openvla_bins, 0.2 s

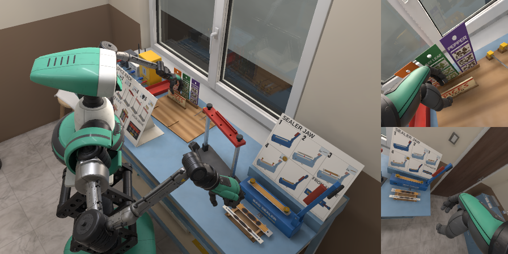R 103 232 1035, -4 75 66, 98 -8 15, 38, tips 15 21 124, 23 73 126, 6 73 125, -10 40 66, -21 39 59. L -89 -225 2072, 1 78 63, -70 45 -55, 37, tips 15 -21 124, 23 -73 125, 7 -73 125, -10 -41 66, -22 -39 60. Base. Camera 1317, 4 -75 -66

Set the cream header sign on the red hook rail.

128 128 128 128 128 128 100 128 128 128 128 128 128 128 128 128 128 128 128 128 128 128 128 127 128 128 128 128 99 128 128 128 128 128 128 128 128 128 128 128 128 128 128 128 128 128 128
